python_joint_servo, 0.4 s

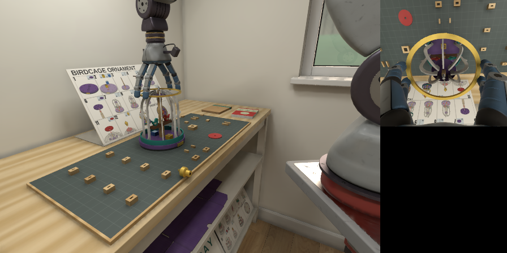R joints 43 28 95 0 57 -96, 709 -393 992, 0 0 -100, 61 79 0, 126, tips 19 -79 143, 18 79 144, -18 79 144, -18 -79 143. Torso joints 378. Base. Camera 641 311 1105, -4 -94 -33, -100 5 -2
arm.servo_j([0.756, 0.488, 1.657, -0.003, 0.994, -1.673])
arm.gripper.move(0.126)
arm.move_thumb(0.019, -0.079, 0.143)
arm.move_index(0.018, 0.079, 0.144)
arm.move_middle(-0.018, 0.079, 0.144)
arm.move_ring(-0.018, -0.079, 0.143)
torso.move(0.378)
base.move(0.000, 0.000, 0.000)

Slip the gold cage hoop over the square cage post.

arm.servo_j([0.756, 0.517, 1.675, 0.003, 0.955, -1.677])
arm.move_thumb(0.019, -0.073, 0.145)
arm.move_index(0.018, 0.072, 0.146)
arm.move_middle(-0.018, 0.070, 0.147)
arm.move_ring(-0.018, -0.068, 0.147)
